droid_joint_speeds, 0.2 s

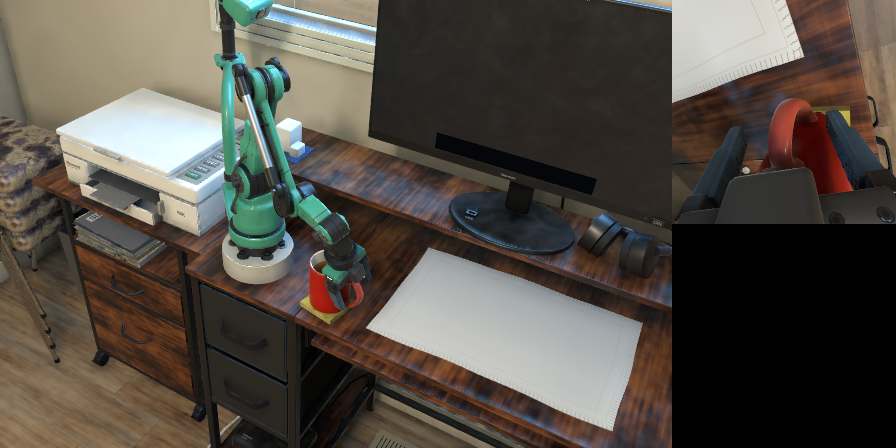R joints 68 10 146 20 94 -10, 143 -195 68, 29 19 -94, -79 -51 -34, 65. Camera -144 -1043 860, 23 78 -59, 97 -25 4

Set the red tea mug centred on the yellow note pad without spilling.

[-0.02, -0.40, -0.59, 0.00, -0.01, 0.01, 0.15]
